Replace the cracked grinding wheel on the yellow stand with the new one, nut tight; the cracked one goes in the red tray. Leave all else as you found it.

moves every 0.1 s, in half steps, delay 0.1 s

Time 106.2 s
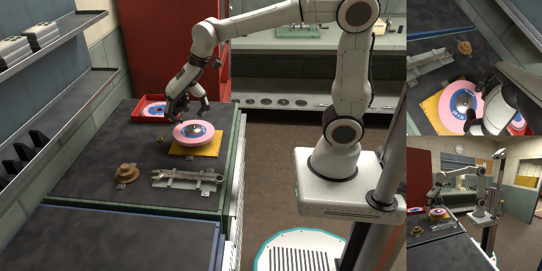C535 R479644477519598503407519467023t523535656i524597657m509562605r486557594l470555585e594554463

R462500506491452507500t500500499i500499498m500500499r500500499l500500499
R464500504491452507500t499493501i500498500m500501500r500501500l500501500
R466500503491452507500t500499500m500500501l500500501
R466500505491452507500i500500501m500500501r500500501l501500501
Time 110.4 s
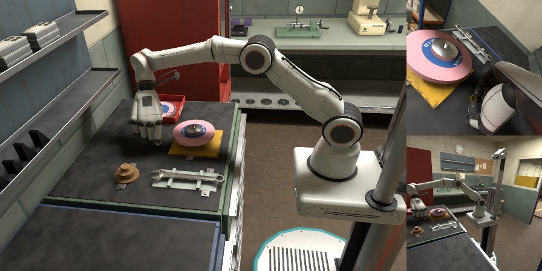C535 R449670481500600500510500401003t524548654i526583656m509562598r486557588l470556579e538588482

R502498499t501507497m500500496r500501496l500501497
R502490499m500500496r500501496l500501497
R502482499m500500496r499501496l500501497
R502472501
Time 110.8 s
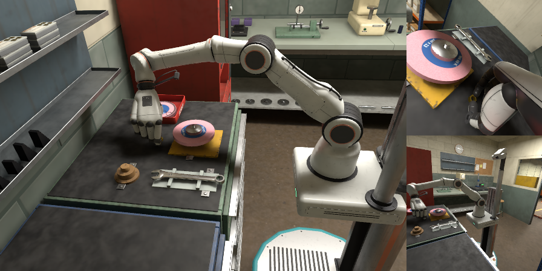C535 R449669481500600500510500401003t524548654i526583656m509562593r486558583l470558575e538588481

R502464501m500501497r499501497l500501498
R504452499
R504440499m500502498r500502498
R506434498
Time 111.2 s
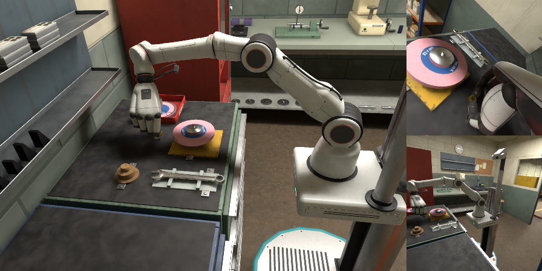C535 R449660481500600500510500401003t524548654i526583656m509563589r486559580l469559573e539587481

R510436499
R528450495499498498500
R545466492
R558482490500498500500
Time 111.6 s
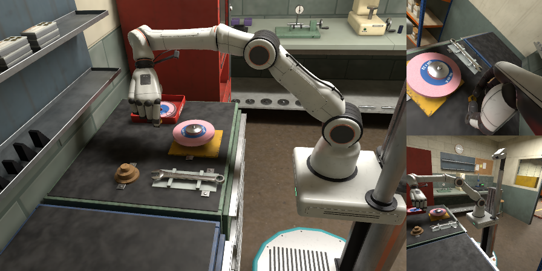C535 R453647480500600500511500401004t524548654i526583656m509564588r486560580l469559573e545580480

R563492489
R567498488499498498500
R567500488499496498500
R567500488
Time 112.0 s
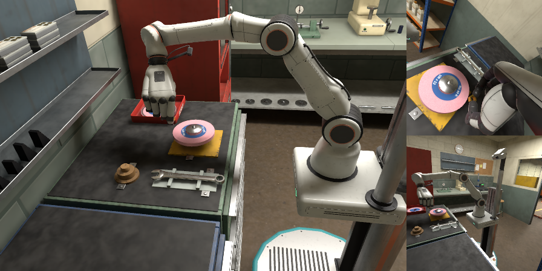C535 R466646478499600500512500401004t524548654i526583656m509564588r486560580l469559573e557569476

R565498488499498498500
R559498490
R552500492499498496500
R530500496
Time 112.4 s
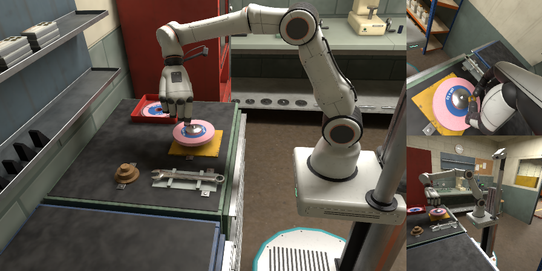C535 R480646475499600500514500401004t524548654i526583656m509564588r486560580l469559573e568563473

R512500499
hold
hold
R499508502
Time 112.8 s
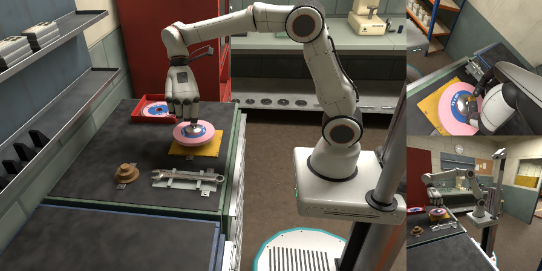C535 R482646475500600500515500401004t524548654i526583656m509564588r486560580l469559573e568562473

R497514503
R499516502
R501512502
R502510501
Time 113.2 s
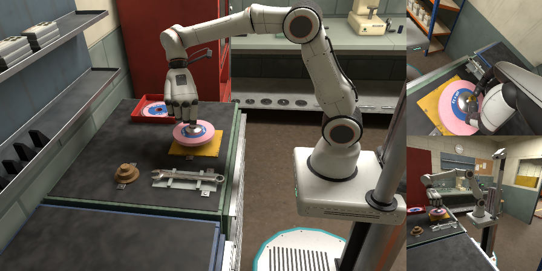C535 R481649475500600500515500401004t524548654i526583656m509564588r486560580l469559573e567563473

R504508501
R504504501
hold
hold
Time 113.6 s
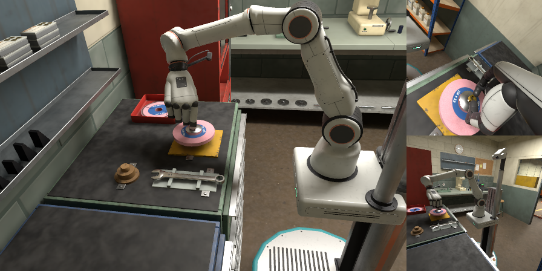C535 R481650475500600500514500401003t524549653i526583657m509564588r486560580l469559573e567563473

R502502501501538502500
R503502503500576500500t501505499i501492496r499501500
R505502503499588502500
R502502501499586502500
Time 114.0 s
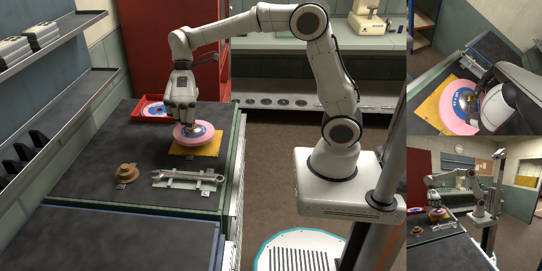C535 R481650476502600500478501402003t524549653i525583656m509564588r486560580l469559573e578558471

R504502501499584504500
R504502501501582504500
R504502499501576504500
R504502499501572504500
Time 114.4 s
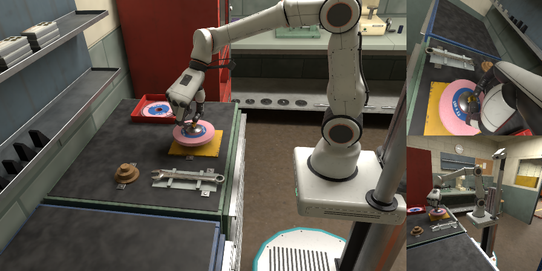C535 R481650477502600500425501434004t523547654i526582656m509564588r485560580l469559573e595554463

R503502497501564504500
R503504497501560504500
R503504497501554502500
R503504495501548502500
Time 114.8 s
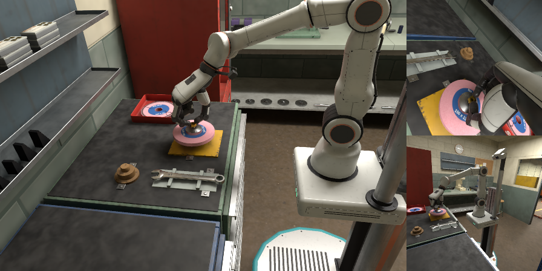C535 R482650477501600499403501476004t522547654i526581656m509564588r485560580l469559573e607553459

R503504495502544501500
R503504495502542501500
R501504496502540501500t504507499i501495497r500501499
R501504496502538499500
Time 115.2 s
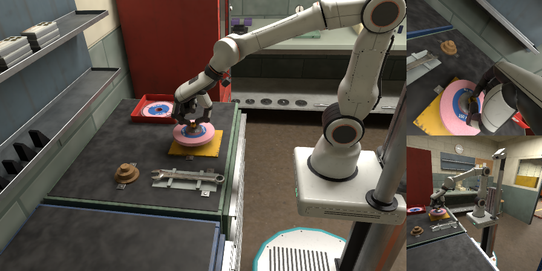C535 R483650477500600499400500510004t522547654i526581656m509564588r485560580l469559573e613553458

R501504496502538499500
R501506496502540499500
R501506496502542499500
R498506494502548499500
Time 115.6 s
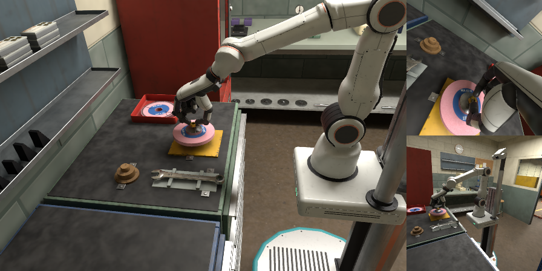C535 R483650477500600499408500538004t522548654i526582655m509564588r486561579l469559573e614554458

R498504494502556499500
R499504496502564499500
R499504496500576500500
R499504496499586498500t505507498l500500499
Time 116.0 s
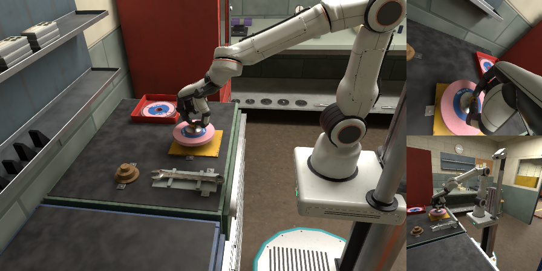C535 R484650477499600499434500575004t523548654i526582656m509564588r486561579l469559573e607553459

R496504495501596496500
R496506495501598496500
R496506495499602496500t501507497
R497506497499608496500
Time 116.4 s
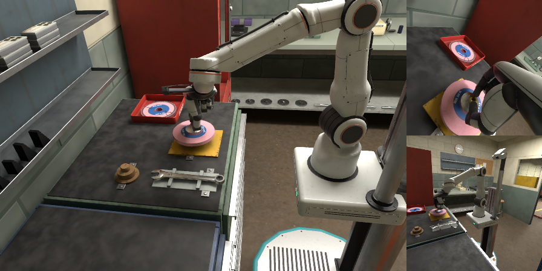C535 R484650476498600499501501600004t525548654i526583656m509564588r486561579l468559572e585555456

R495506497499606496500
R495506497499608496500
R497506497497606497500
R497506497495604497500
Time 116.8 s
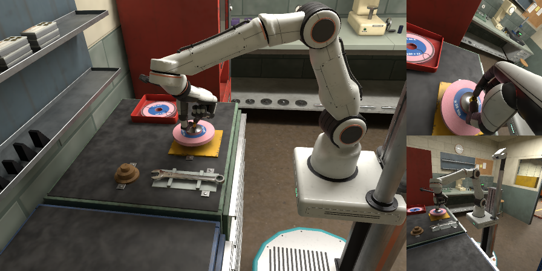C535 R484650475499600501574500567004t524549653i525584656m509564588r486561579l468559572e562564457

R496506499496606499500
R496506499498606499500
R496506499498600499500
R498506499496586499500
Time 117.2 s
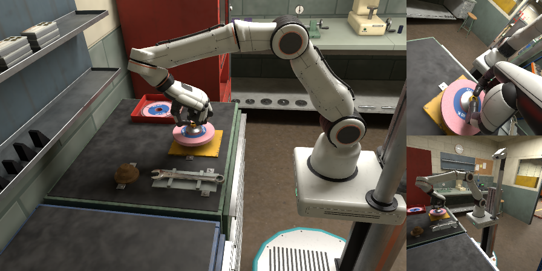C535 R483650475500600501600500494003t525550653i525584656m509564588r486561579l468559572e552571464

R500504500496548501500
R500504500496514501500
hold
Rt500505499
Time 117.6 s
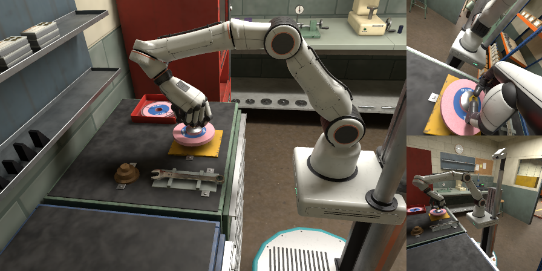C535 R483650475500600500593500463003t525549653i525584656m509564588r486561579l468559572e552572467

R500504500500498500500t500503500i501495498
Rt500501500i500499500
R500504500500496500500t500499500i500501500
R502504499500490500500t500498500i500502500
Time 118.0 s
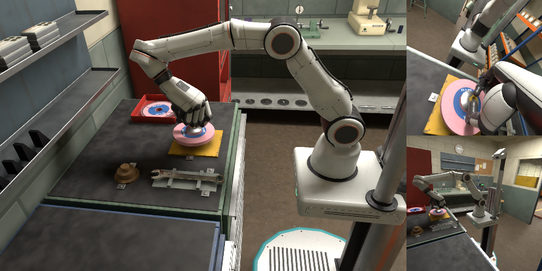C535 R483650475500600500593500464004t525549653i525585656m509564588r486561579l468559572e552572467

R502502499500474500500t500497500i500502500
R504498499500442500500t500497500i500502500
R506496498500412500500i499502500
R506496498502400499500
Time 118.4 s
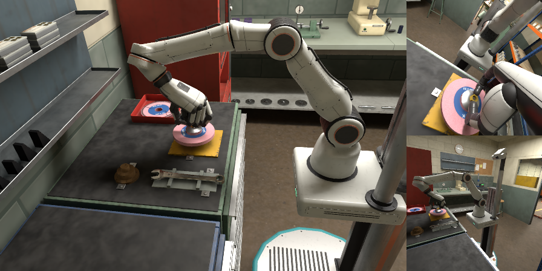C535 R483651474500600499600500496009t525546653i525588656m509564588r486561579l468559572e553570462

R506498500504402501500t500499500i500501499
R506498500504400501500
R506496500502400499500
R506496500502400499500t500499501i500501501m500498507r500499502l500499502
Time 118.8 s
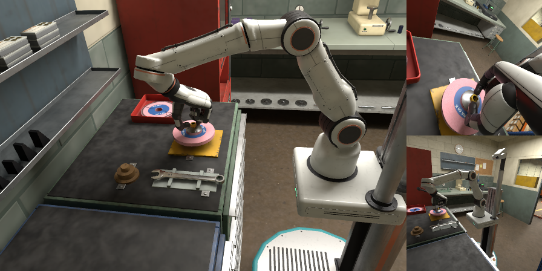C535 R484651474500600499575501566010t525545653i525589655m509564588r486561579l468559572e566563456

R499496504502410501500m500499508r500497509l501497507
R478496510503452503500t500499501m500499508r500498506l501498505
R465496508m500499507
R481500484m500499506r500500503l501500502
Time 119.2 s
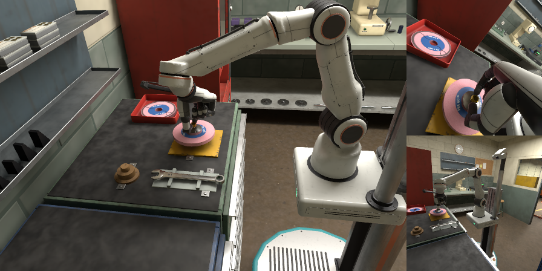C535 R481650475500600500533500594011t525544654i525590656m509562597r486559586l469556578e573559455

R516500467m500500505
R545498473m500500504l501500502
R561500489r500500503l500500502
R555500510i499493498r500500503l500500502
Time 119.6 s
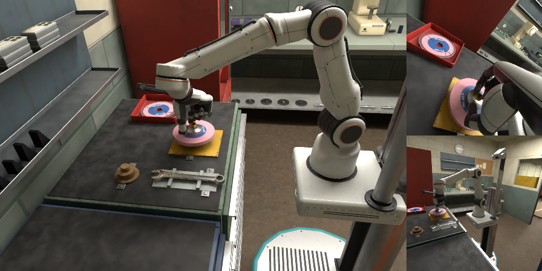C535 R483651472500600500533500594014t525544654i525596658m509562604r486559589l469556580e579557455

R520498534i500494498r500500503l500500502
R484500546499500498500i500499500r500499502l501500502
R461500533r500499502l501500502
R452498507t502502500l501500502
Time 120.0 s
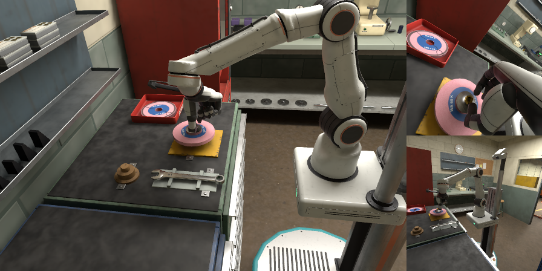C535 R485651477500600499533501594014t522540655i525589656m509561605r486558592l469556583e578558456

R462500483t503505499l501499502
R488500462t501502500
R517500456
R544498471t500499500
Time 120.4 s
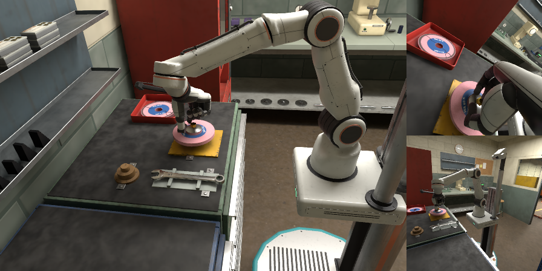C535 R479651473500600500533500594011t525544654i525591657m509561605r486557593l470555585e573559454

R563502489
R559502511
R522498535i500494498
R483500544i500499499
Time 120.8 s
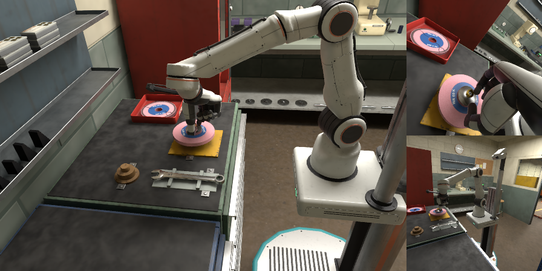C535 R488650473499600500533500595011t525543654i525590657m509561605r486557593l470555585e581557456

R461500531
R452498507t501502500i500501500
R460500484t502505499
R490500463
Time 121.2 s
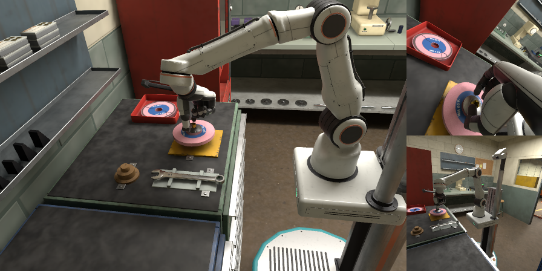C535 R480651477500600500533500594012t524542655i525590656m509562605r486557593l470555585e573559455

R519498457t500501500
R544496471t500499500
R561500489
R551500513i500491498
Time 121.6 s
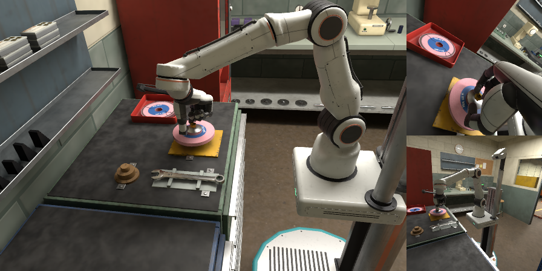C535 R484651472500600500533500595014t524543654i524597658m509562605r486557593l470555585e579557455

R518498536
R483500544i500499500
R461500533
R452500507i500501500
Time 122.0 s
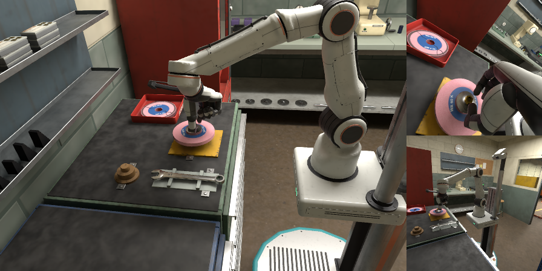C535 R485651477500600499533501594014t522539655i525589657m509562605r486557593l470555585e577558456

R459500488t502505499
R480500487
R497498497t500501500
hold
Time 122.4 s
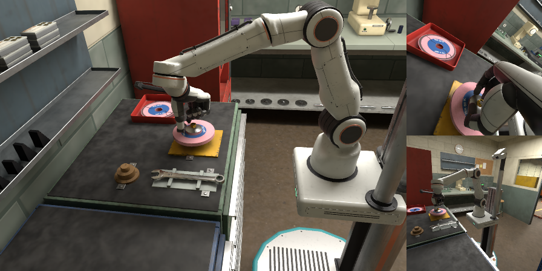C535 R478651476501600500533500594010t525544654i525590657m509562605r486557593l470555585e572560455

hold
Rt500499500
R502498499
R508498485
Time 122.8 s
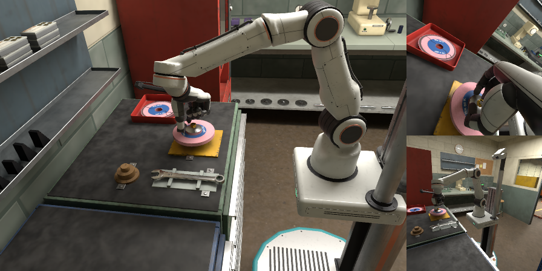C535 R478651476500600500533500594011t524543654i525590657m509562605r486557593l470555585e572560455

R517500464
R534500466
R555500481
R562502499i499494498
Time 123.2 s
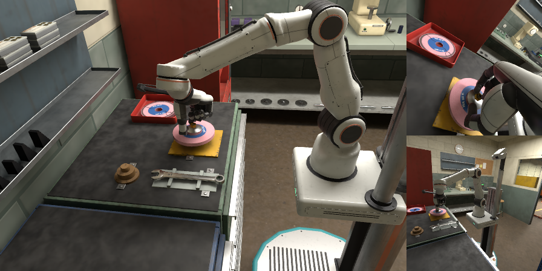C535 R484651472500600500533500595015t524543654i525597659m509562605r486557593l470555585e577558455

R538498525i500492497
R498498544i500498499
R468500542
R455500518i500501500
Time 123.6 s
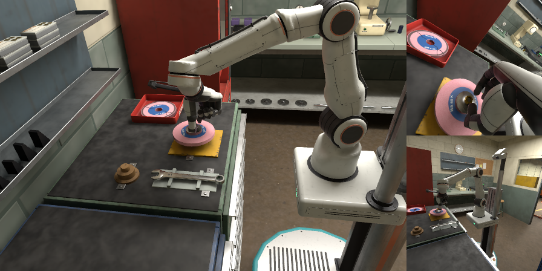C535 R485651478500600499533501594015t522539655i525589656m509561605r486557593l470555585e579557456

R453500494t503504499
R474500472t502504500
R502498456t500501500
R534498464
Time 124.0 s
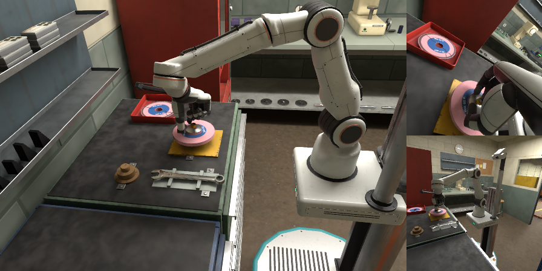C535 R479651473500600500533500594011t525544655i525591656m509562605r486557593l470555585e573560454

R555500481
R564502499i499495499
R540498524i500491498
R500498544i500497500
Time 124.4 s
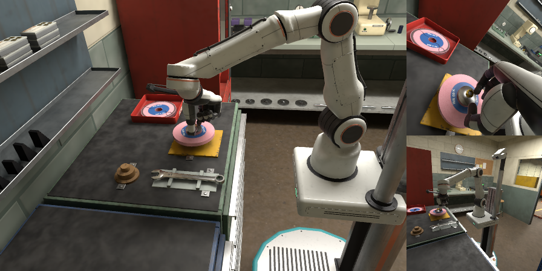C535 R488651474499600500533500595011t524543654i525590656m509561605r486557593l470555585e581557456

R468500542i499500500
R455500518i500501500
R453500494
R474500472t502504499
